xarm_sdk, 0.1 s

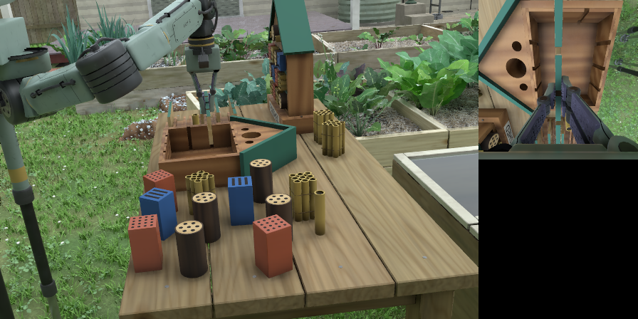R 645 55 164, 0 1 -100, -100 0 0, 8. Base. Camera 638 -1190 505, 6 93 -37, 99 -9 -7
arm.set_servo_cartesian([645.4, 55.2, 163.9, 179.9, 0.3, -90.0])
arm.set_gripper_position(58)
base.move(0.0, 0.0, 0.0)

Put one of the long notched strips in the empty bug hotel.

arm.set_servo_cartesian([649.2, 38.1, 155.2, 180.0, -0.1, -90.1])
arm.set_gripper_position(0)
